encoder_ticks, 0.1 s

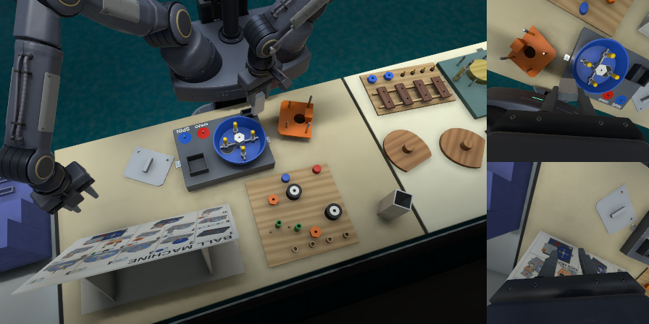R joints 28 29 -5 78 -16 63 -56, 455 -502 183, 0 0 -100, -49 87 0, 41. L joints -14 33 38 121 -40 57 -81, 283 -2 188, 0 0 -100, 32 -95 0, 36. Torso joints 510. Base. Camera 781 -185 913, -40 11 -91, 27 96 0
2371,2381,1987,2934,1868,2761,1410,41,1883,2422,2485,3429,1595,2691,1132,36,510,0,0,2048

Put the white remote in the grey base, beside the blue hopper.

2371,2382,1987,2934,1868,2761,1410,41,1856,2460,2512,3460,1563,2670,1073,0,510,0,0,2048
